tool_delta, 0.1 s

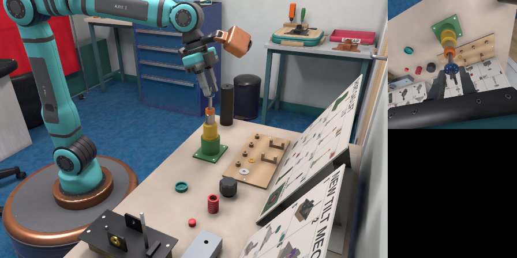R 39 372 893, 28 93 -22, 62 0 78, 29. Camera 606, -2 50 87, 100 3 0

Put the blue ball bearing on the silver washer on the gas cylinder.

R500500500500500501516
